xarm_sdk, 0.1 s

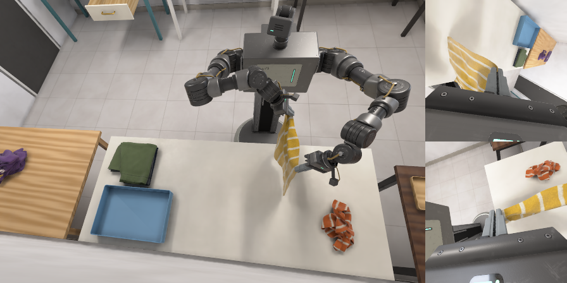R 367 58 1290, 2 58 -82, 100 -5 -2, 2. L 636 82 1278, 7 -65 -76, -1 -76 65, 2. Base. Camera 979 -124 2270, -41 -15 -90, -10 99 -12
right.set_servo_cartesian([367.5, 58.5, 1290.4, -178.9, -35.2, 86.5])
right.set_gripper_position(17)
left.set_servo_cartesian([636.2, 82.1, 1278.2, 139.6, -3.4, 1.8])
left.set_gripper_position(15)
base.move(0.0, 0.0, 0.0)

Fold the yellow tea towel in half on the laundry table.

right.set_servo_cartesian([366.9, 60.6, 1290.4, -179.9, -35.2, 88.7])
right.set_gripper_position(24)
left.set_servo_cartesian([640.2, 80.0, 1285.1, 140.3, -5.4, 1.0])
left.set_gripper_position(23)
base.move(-0.1, 0.0, 0.0)
